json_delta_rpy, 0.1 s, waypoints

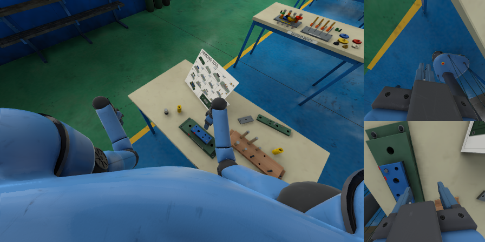R 487 -116 98, -1 0 -100, 81 -58 -1, 68. L 395 479 101, 0 0 -100, -2 -100 0, 5. Base. Camera 94 11 831, 46 8 -88, 16 -99 0

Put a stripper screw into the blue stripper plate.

{"right": {"position": {"x": 26.1, "y": -23.7, "z": -1.0}, "rotation": {"roll": 0.0, "pitch": -0.2, "yaw": -1.1}}, "left": {"position": {"x": 0.3, "y": -0.3, "z": 0.0}, "rotation": {"roll": 0.0, "pitch": -0.1, "yaw": -0.3}, "grip": 0.08}, "base": {"forward": 0.4, "left": 0.8, "turn_left": 0.0}}
